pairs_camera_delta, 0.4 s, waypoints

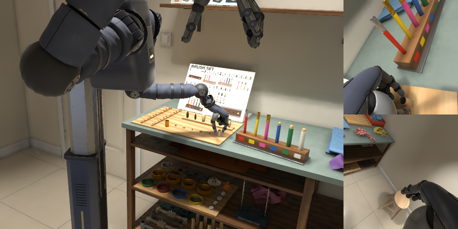R 86 -137 586, -3 94 33, 100 6 -7, 96, tips 15 -12 123, 21 106 124, 4 106 125, -13 107 122, -28 104 102. L 236 75 1617, -3 94 33, -99 2 -15, 12, tips 15 -27 124, 16 -66 126, 6 -43 75, -10 -40 66, -21 -39 60. Base. Camera 643, 3 -94 -33

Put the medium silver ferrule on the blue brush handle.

R: position x=+0 y=+0 z=+0 | L: position x=+0 y=+1 z=+0 grip=-8 thumb thumb_x=+0 thumb_y=-5 thumb_z=+0 index index_x=+0 index_y=+6 index_z=+0 middle middle_x=+0 middle_y=+0 middle_z=+0 ring ring_x=+0 ring_y=+0 ring_z=+0 little little_x=+0 little_y=+0 little_z=+0 | base forward=+0 left=+0 turn_left=+0.0
